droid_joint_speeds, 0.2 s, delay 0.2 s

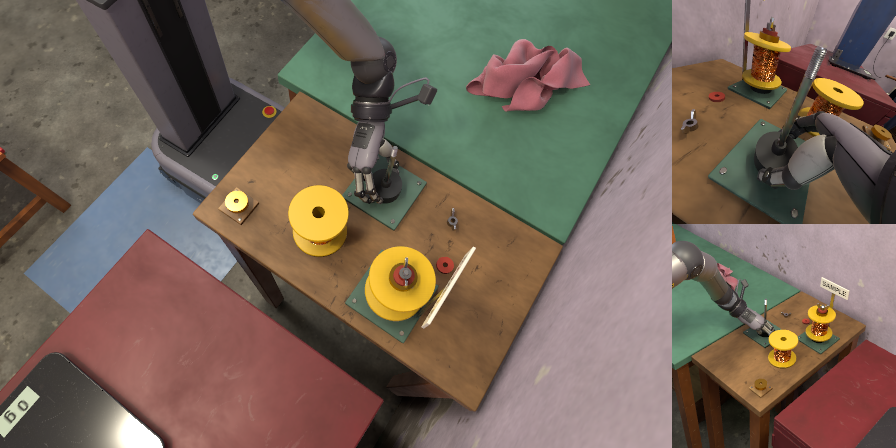R joints 105 1 20 73 87 56 -1, 623 -155 25, 52 -3 -85, -5 -100 0, 49, tips 13 8 105, 20 69 105, 5 70 105, -9 36 47. Torso joints 765. Base. Camera 727 -484 703, -19 31 -93, 84 54 1

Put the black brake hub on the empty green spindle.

[0.00, 0.00, 0.00, -0.01, 0.00, 0.00, -0.01, 0.31, 0.003, -0.017, 0.000, -0.003, 0.019, 0.000, -0.001, 0.021, 0.000, 0.000, 0.000, 0.000, 0.000, 0.000, 0.000, 0.00]
